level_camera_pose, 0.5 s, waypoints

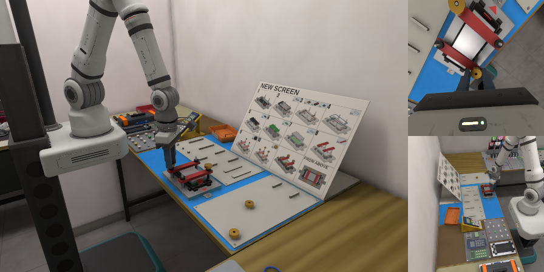R -126 412 809, 0 100 0, -25 0 -97, 27. Base. Camera 1305, -1 37 93, 100 3 0
R468603452500600500475500403027 B500500500

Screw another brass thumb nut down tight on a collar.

R469603452500600500472500404031
